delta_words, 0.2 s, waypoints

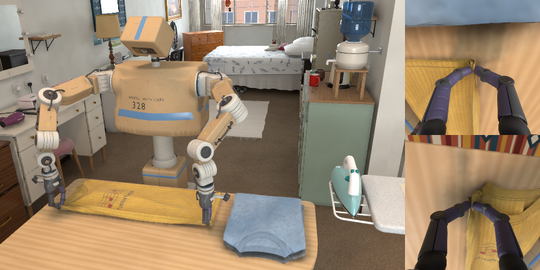R -616 805 1273, 3 99 12, 21 -12 97, 0, tips 0 -11 144, 0 6 143. L -3 804 1134, 3 99 12, -21 12 -97, 1, tips 0 10 144, 0 -7 144. Base. Camera 831, -1 37 93, 100 3 0

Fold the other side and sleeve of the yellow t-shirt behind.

R down 1 near 2 close 1t500522488i500469479 L down 1 near 2 close 1t500477487i500531480 B500500500
